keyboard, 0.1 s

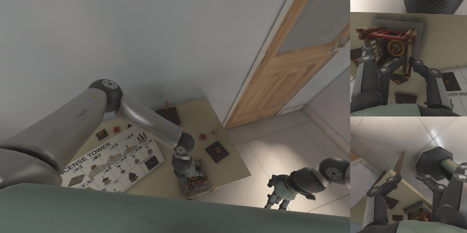R 435 736 97, -1 100 0, -37 0 -93, 30, tips 0 -25 145, 23 101 131, 0 23 146, -23 100 131. L 50 740 171, 11 99 4, -96 12 -25, 0, tips 0 8 144, 23 -83 144, 0 -8 146, -23 -77 146. Base. Camera 849, 0 82 57, 100 0 0

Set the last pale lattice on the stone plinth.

R> x1 L> f1
